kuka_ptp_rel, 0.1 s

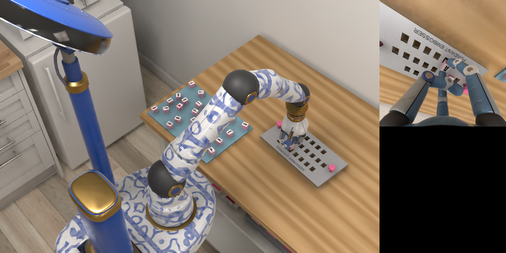R joints 12 40 8 95 -10 43 -86, 561 -68 59, 3 -4 -100, 6 100 -3, 29, tips 0 29 102, 16 10 151, -18 9 151. Torso joints 581. Base. Camera -415 -717 1513, 40 50 -76, 75 -66 -5

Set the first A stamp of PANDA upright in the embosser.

PTP_REL {A1 -0.03, A2 0.16, A3 -0.03, A4 0.10, A5 -0.05, A6 -0.27, A7 0.06}
GRIP(14.0)
